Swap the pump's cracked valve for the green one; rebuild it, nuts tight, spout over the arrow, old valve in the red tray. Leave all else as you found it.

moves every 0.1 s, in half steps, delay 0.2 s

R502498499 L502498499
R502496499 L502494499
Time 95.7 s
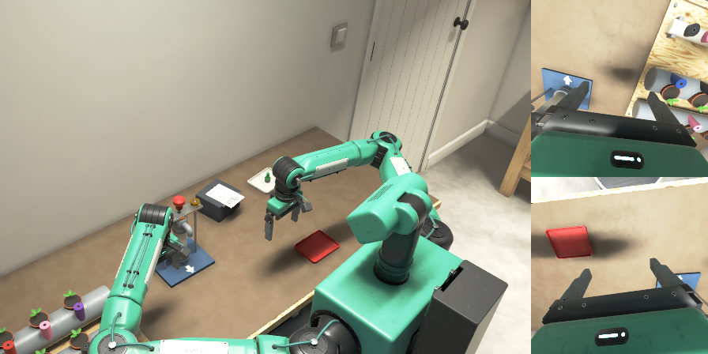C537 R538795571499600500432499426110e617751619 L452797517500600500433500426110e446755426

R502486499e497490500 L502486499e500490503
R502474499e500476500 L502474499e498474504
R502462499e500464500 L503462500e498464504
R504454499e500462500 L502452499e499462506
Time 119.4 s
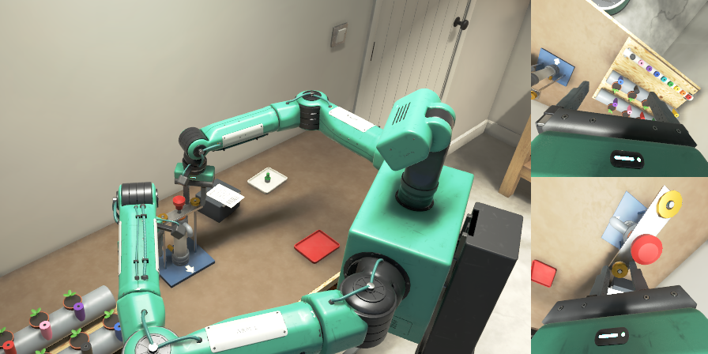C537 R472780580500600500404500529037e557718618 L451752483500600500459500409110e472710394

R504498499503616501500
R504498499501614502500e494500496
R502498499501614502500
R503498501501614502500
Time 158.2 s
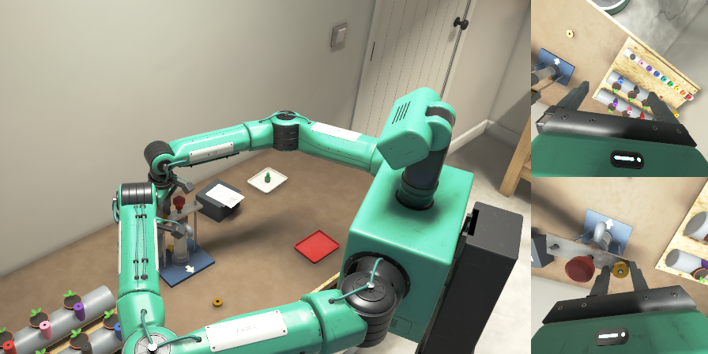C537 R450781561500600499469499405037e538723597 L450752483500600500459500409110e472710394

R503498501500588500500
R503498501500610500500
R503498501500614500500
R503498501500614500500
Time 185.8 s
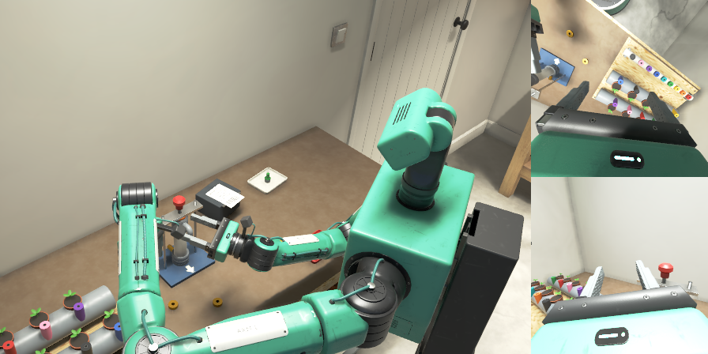C537 R470769542408492538539494592060e596805567 L450752483500600500459501409110e472710394

R528586536477542479500
R531578529484540481500
R530564520489536483500
R525546514492528486500
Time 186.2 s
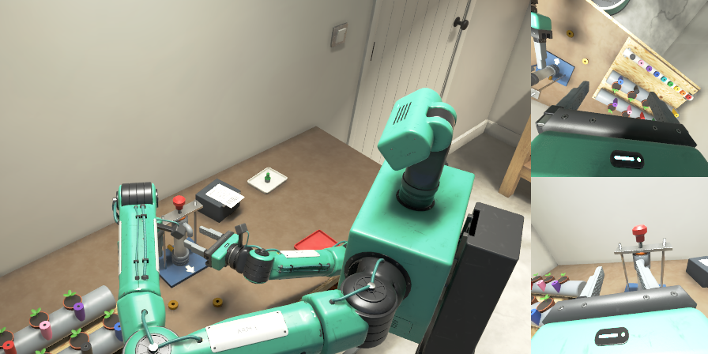C537 R475785548421511560561503579060e599809552 L450752483500600500459501409110e472710394

R518530508496520491500
R513514506498510494500
hold
hold
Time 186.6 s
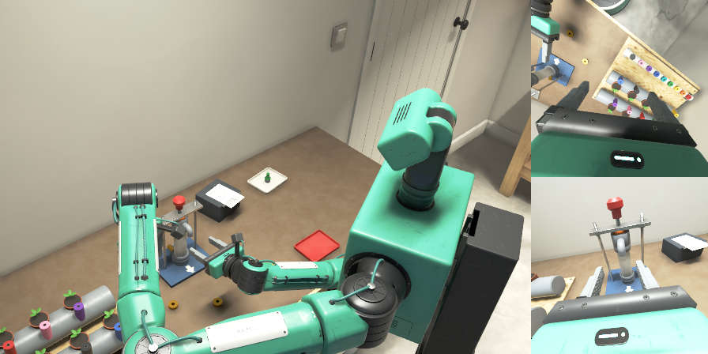C537 R479795551435520573574500567060e598809544 L450752483500600500459501409110e472710394

hold
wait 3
R501500502
hold
R501498502
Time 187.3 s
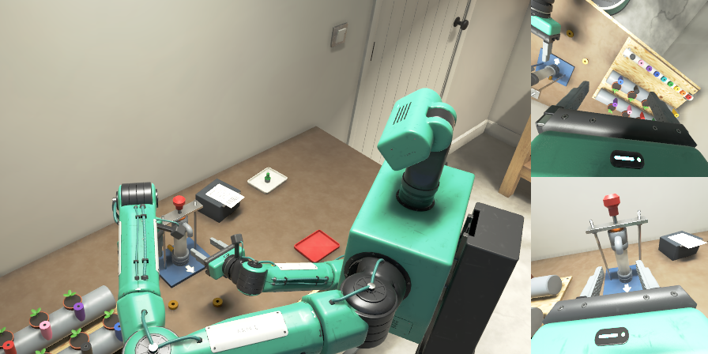C537 R479795551435521573575500567060e598809544 L450752483500600500459501409110e472710394

hold
hold
R493508514
R479522528
R463536547501500502500
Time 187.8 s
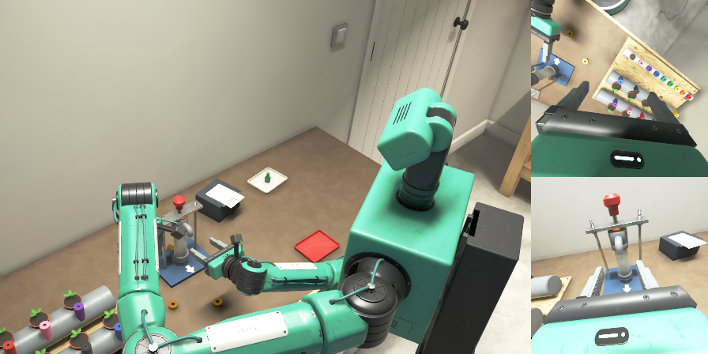C537 R479795551435521573575500567060e598809545 L450752483500600500459501409110e472710394

R454546557
R452548563
R453544560498502501500
R461532552
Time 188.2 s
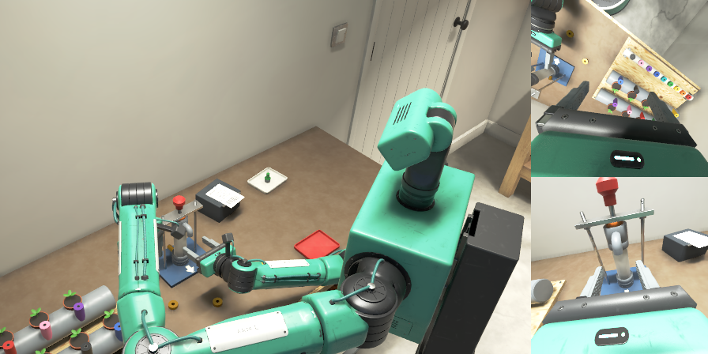C537 R469805563435520573575500566060e593807551 L450752483500600500459500409110e472710394

R466522544500500500500
R469516541
R470512538
R476508531
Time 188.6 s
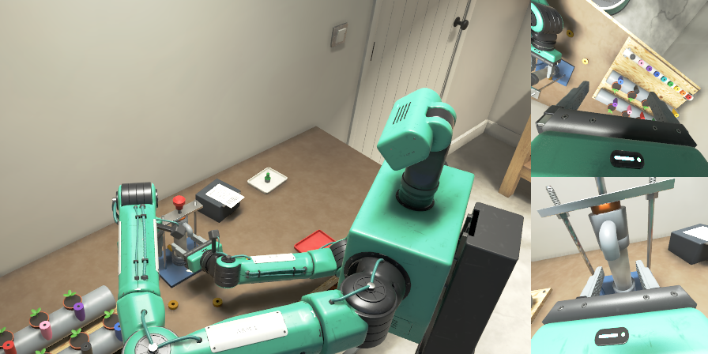C537 R460811573435520574575500566060e587805555 L450752483500600500459501409110e472710394

R483504522
R492502512
hold
hold
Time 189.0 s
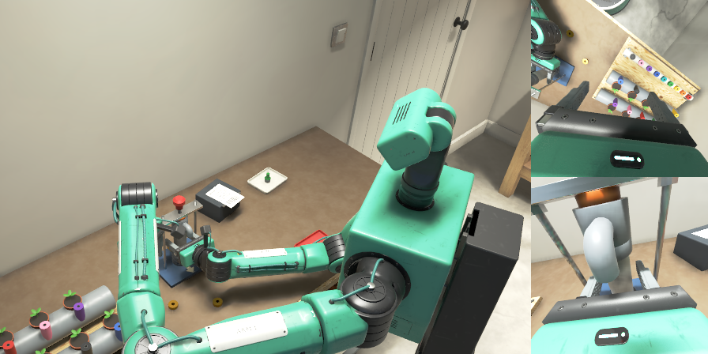C537 R456813578435520574575500566060e583803557 L450752483500600500459501409110e472710394

R504496500500500500460
R503498501500500500460
R503498501500500500460
R503498501500500500461
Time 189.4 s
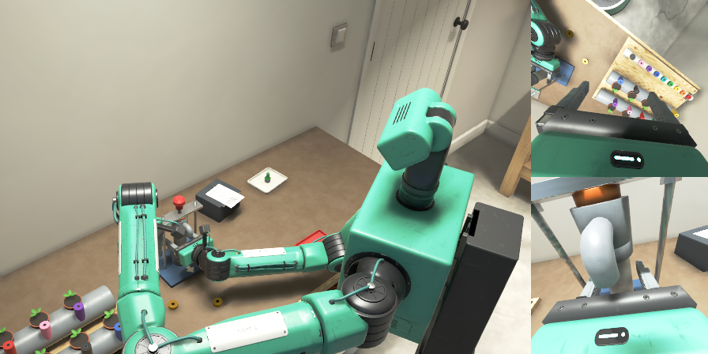C537 R456812578435520574575500566039e583803557 L450752483500600500459501409110e472710394

hold
hold
R503478501
R503458501
R503444501
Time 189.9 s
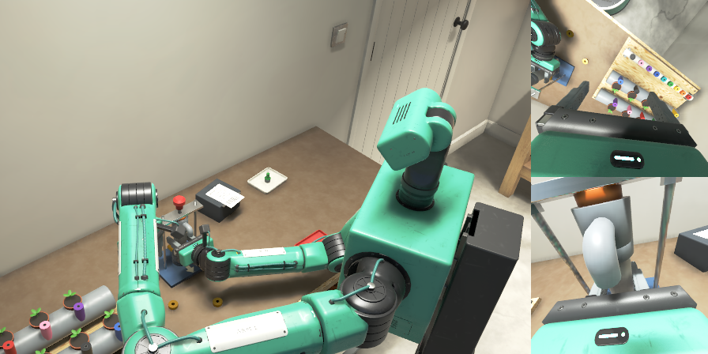C537 R456812578435521574575500566039e583803557 L450752483500600500459501409110e472710394

R504440499
R505438496
R511440489501498502500
R529448469501492502500
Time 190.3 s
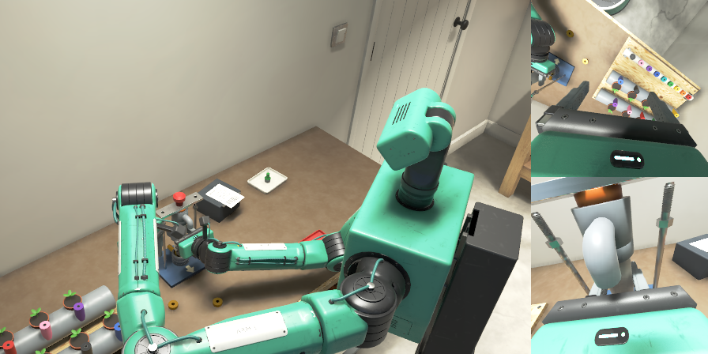C537 R456801578435521573575500566039e582803557 L450752483500600500459501409110e472710394

R542456444500484500500
R534470417500478500500
R511484405500474500500
R470508404500474500500
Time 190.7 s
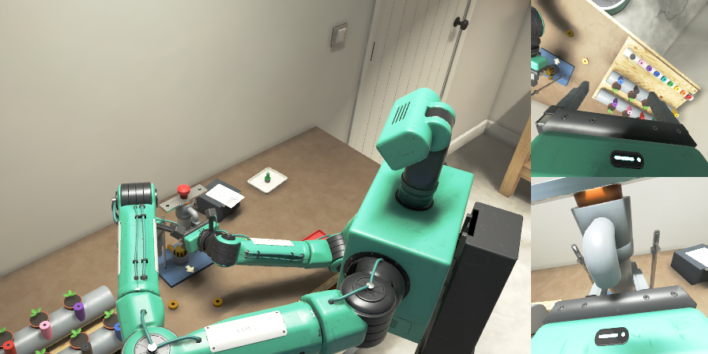C537 R462791567428520566568500573039e588805557 L451752483500600500459500409110e472710394

R438528415498474501500
R420538420498476501500
R418538425500476500500
R418540432500476500500
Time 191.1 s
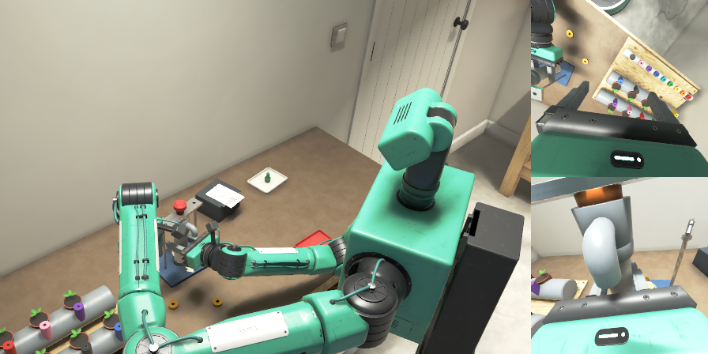C537 R454795550418520554555500583039e582804553 L450752483500600500459501409110e472710394

R418544447498476501500
R425550474498478501500
R435554500500480500500
R461548511500488500500
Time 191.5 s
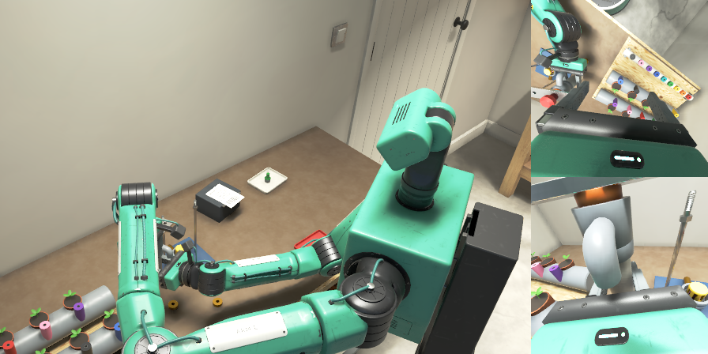C537 R436804537410520540541500591039e571798550 L450752483500600500459500409110e472710394

R484534509
R499516503
R503502501
hold
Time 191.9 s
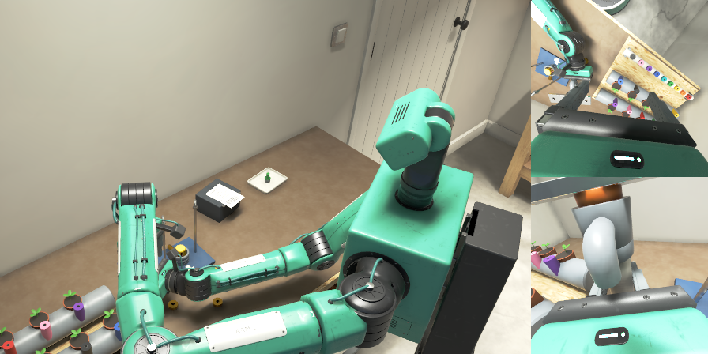C537 R428814538408520534534500594039e567796551 L450752483500600500459500409110e472710394

hold
hold
R503512501
R503526501
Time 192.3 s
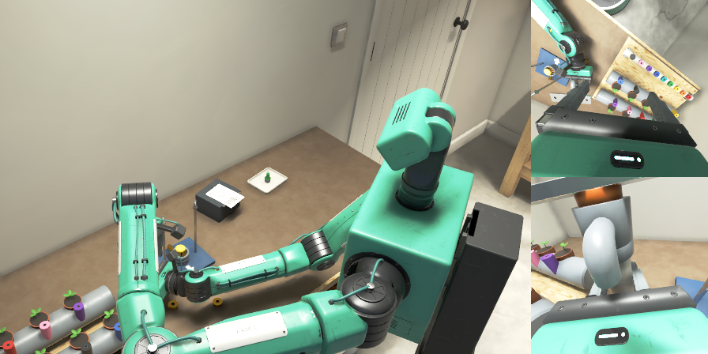C537 R428814538408520534534500594039e567796551 L450752483500600500459501409110e472710394

R504528500
R504518500
R503512501
R503508501
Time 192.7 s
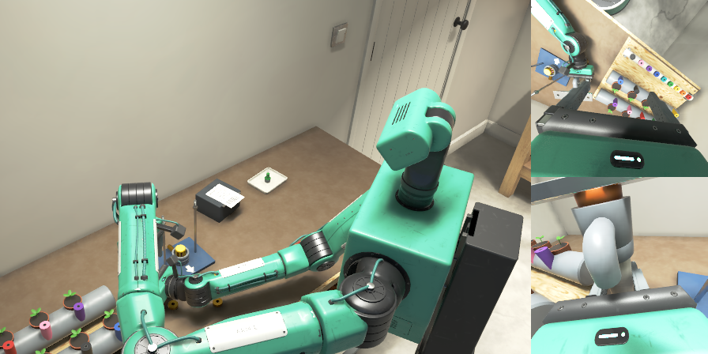C537 R428820538408520534534500594039e567796550 L450752483500600500459501409110e472710394

R503502501
hold
hold
R503496501
hold
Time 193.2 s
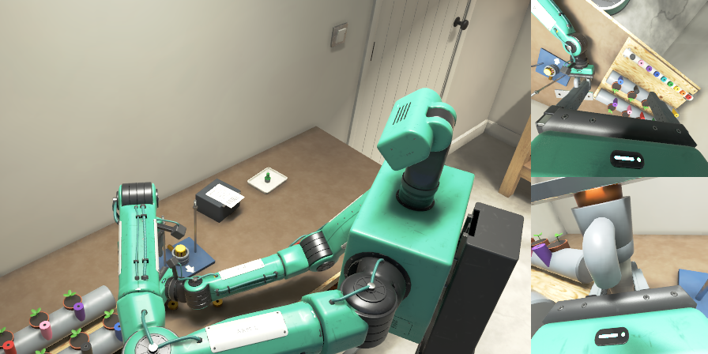C537 R428821538408520534534500594039e566796550 L451752483500600500459501409110e472710394

hold
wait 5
R503496501500500500521
hold
hold
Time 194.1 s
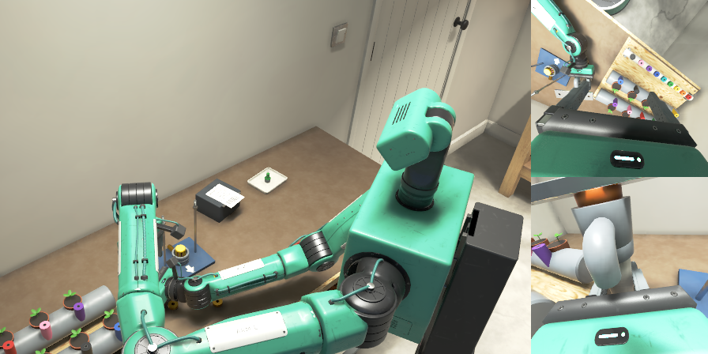C537 R428821538408520534534500594039e566796550 L450752483500600500459501409110e472710394

hold
R508500499
R525498492
R544494486498500501487
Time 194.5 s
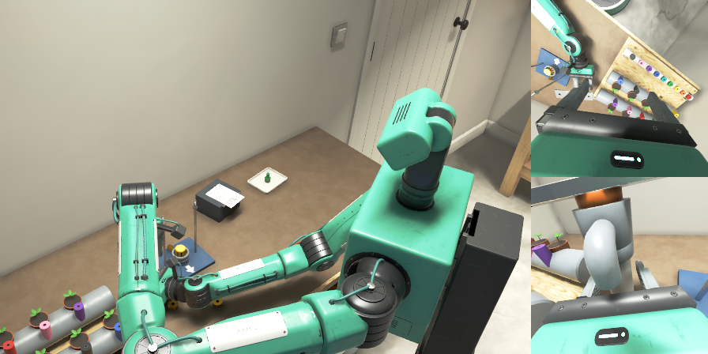C537 R429820538408520534534500594060e567796550 L450752483500600500459501409110e472710394

R560490482
R566486482499502498500
R572488490495510487500
R572492501490518476500
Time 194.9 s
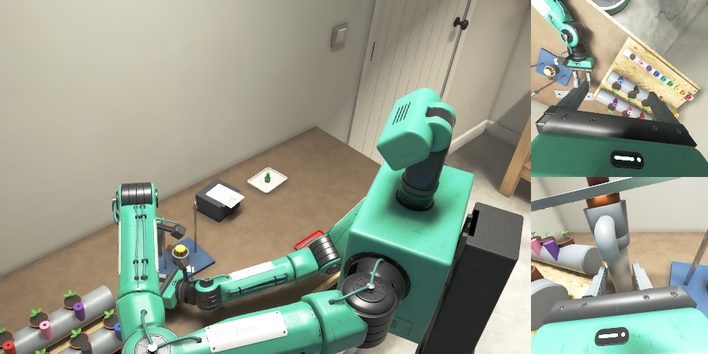C537 R439819534408521534535500594047e576801551 L451752483500600500459501409110e472710394

R564492519488522470500
R555492536485522469500
R542490556484524470500
R533486571482524471500
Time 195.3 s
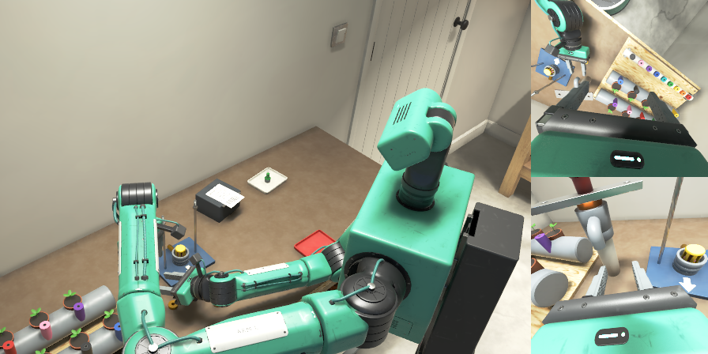C537 R454818539422544544549500587047e583805548 L450752483500600500459501409110e472710394

R527484573482524471500
R527484573480524471500
R527484573478524472500
R528484569479524474500
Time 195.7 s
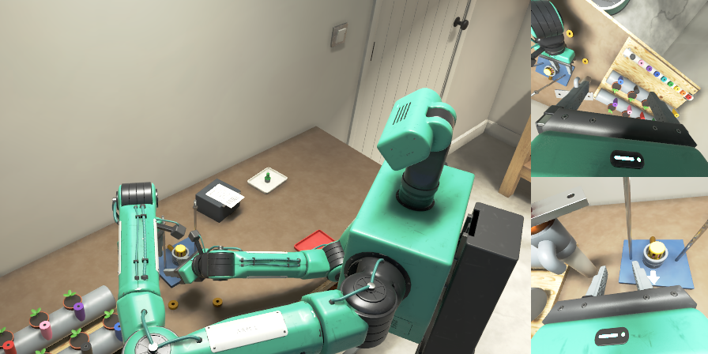C537 R459815554441566547563501577047e580803548 L450752483500600500459501409110e472710394

R525484561480522478500
R521488552482518481500
R516490539488512486500
R512494523493508492500
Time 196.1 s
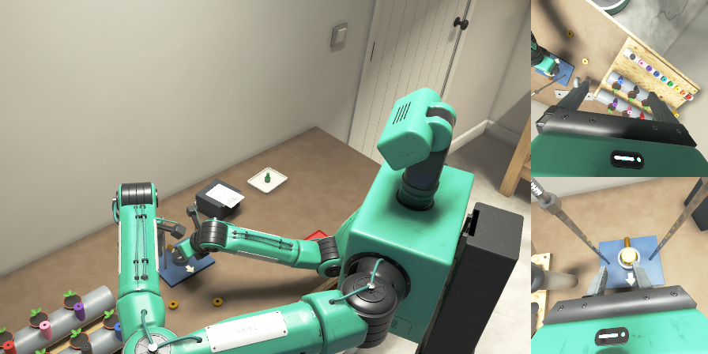C537 R463812565457579544573501569047e575801550 L450752483500600500459501409110e472710394

R506496510497504497500
hold
R503498501
hold
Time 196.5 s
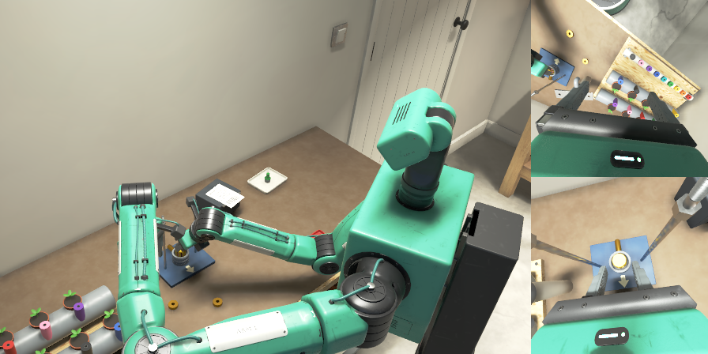C537 R465812568462582543575500566047e573800551 L450752483500600500459501409110e472710394

hold
R497512508e496498495
R489528515
R485536517498500501500
R484536519
R488530518
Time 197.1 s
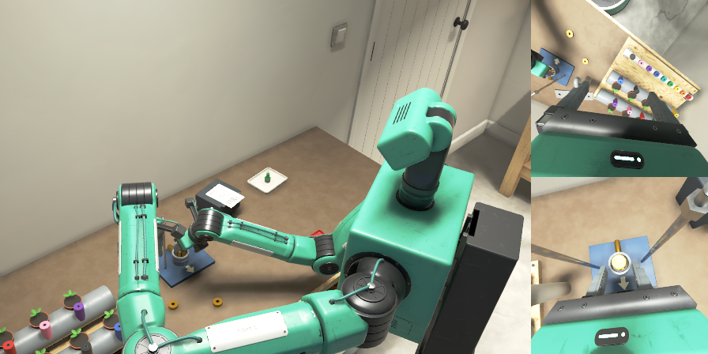C537 R462817570462582543575500566047e573799551 L450752483500600500459501409110e472710394

R493520514
R499508507
hold
hold
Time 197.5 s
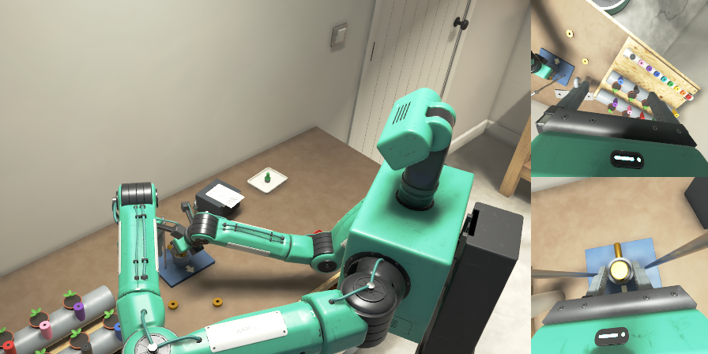C537 R460822573462582542575501566047e572799552 L450752483500600500459501409110e472710394

R502498499500500500482
hold
hold
hold
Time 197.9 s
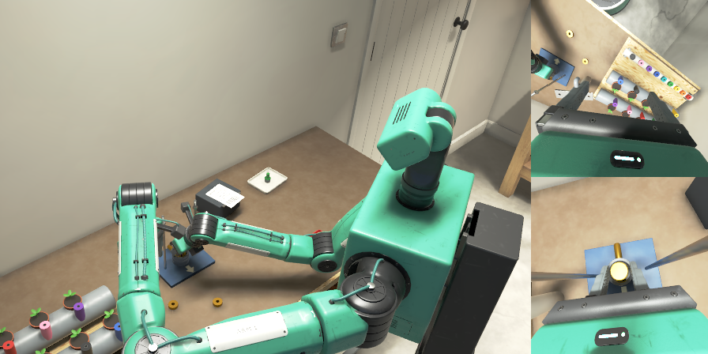C537 R460822573462582543575501566032e572799552 L450752483500600500459501409110e472710394

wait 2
R503480501
R503462501
R504450499
R509450494
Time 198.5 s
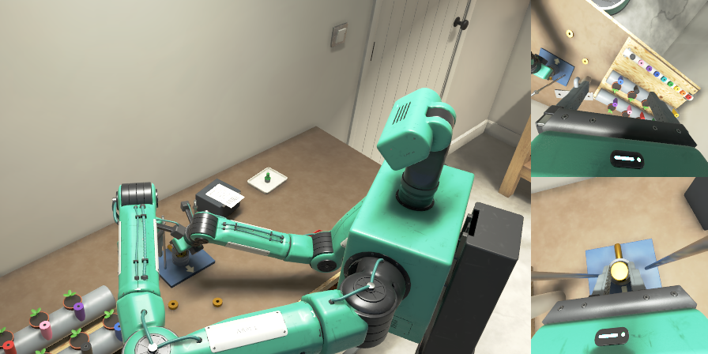C537 R460817573462582543575501566032e571798552 L450752483500600500459501409110e472710394

R522466480
R537486468e521516478
R551512477
R556530499
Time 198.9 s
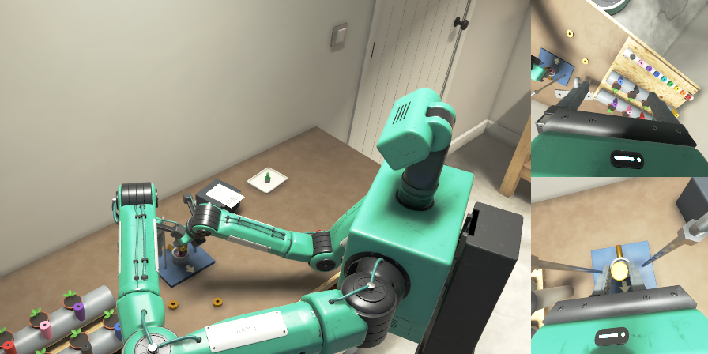C537 R464812569462582542575501566032e573800551 L450752483500600500459501409110e472710394

R554544517
R544546523
R530542520
R517536510
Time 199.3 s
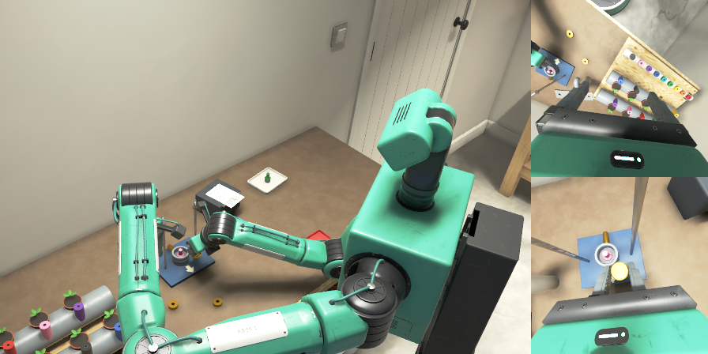C537 R474820571462582543575501566032e584805552 L451752483500600500459500409110e472710394

R509530505
R505524502
R503512501
R503504501
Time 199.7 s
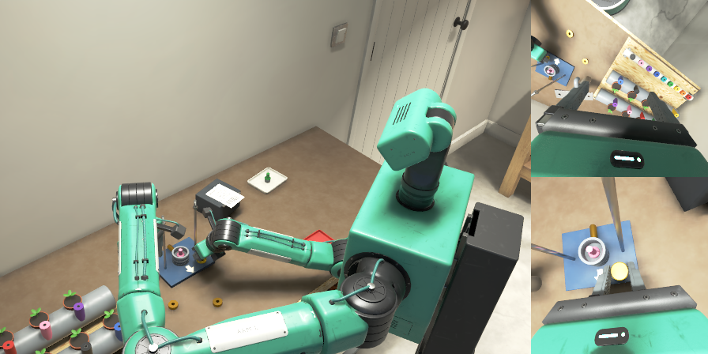C537 R476827572462582543575500566032e588806552 L450752483500600500459501409110e472710394

hold
hold
R503498501501500502515
hold
hold
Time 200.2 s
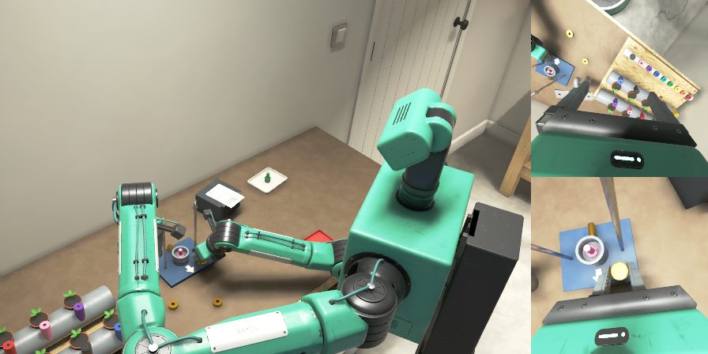C537 R477827572462582543575501566044e588806552 L450752483500600500459501409110e472710394

hold
R507488495
R516472485e499500487
R510458481500500500472
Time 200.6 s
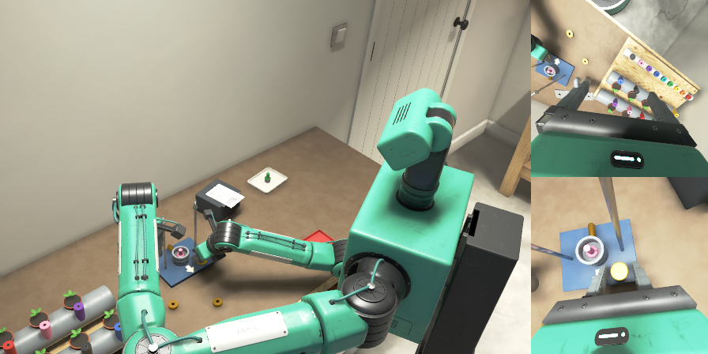C537 R477826572462582543575501566047e588806552 L450752483500600500459501409110e472710394

R491452482
R465452488
R443458493
R443466497
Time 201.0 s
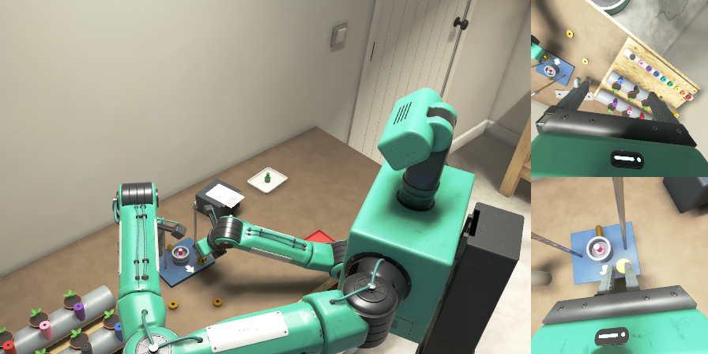C537 R473817568462582543575501566019e584804550 L451752483500600500459501409110e472710394

R456474498
R478484498
hold
hold
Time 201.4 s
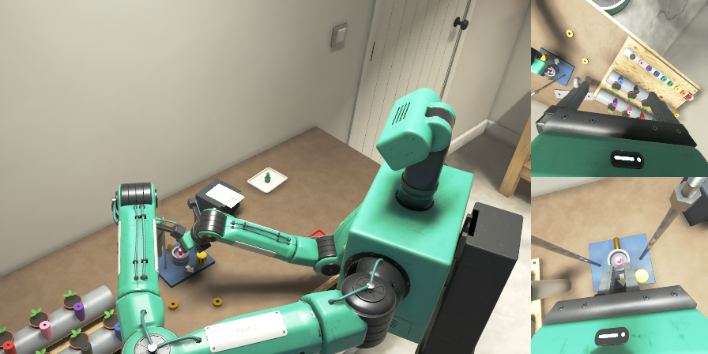C537 R465812568462582543575500566019e574800550 L450752483500600500459501409110e472710394

hold
hold
hold
R497514508
R490528517
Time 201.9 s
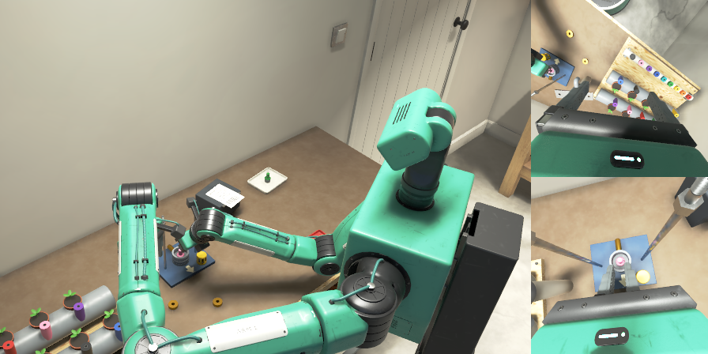C537 R465812568462582543575501566019e573800550 L450752483500600500459501409110e472710394

R486536523
R486538523e494496502
R490532517
R494522511
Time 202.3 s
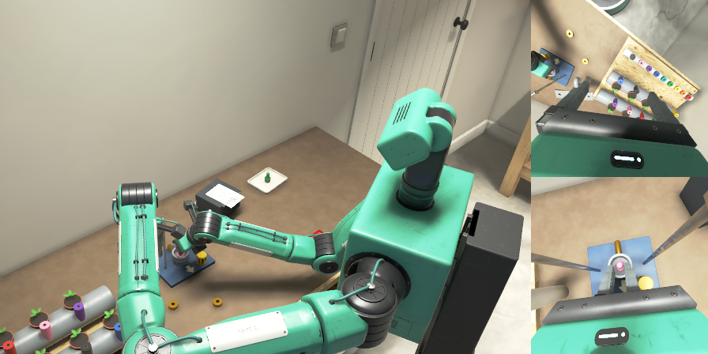C537 R461821572462582543575501566019e573799551 L450752483500600500459500409110e472710394

R496508506
hold
hold
R503498501500500500490
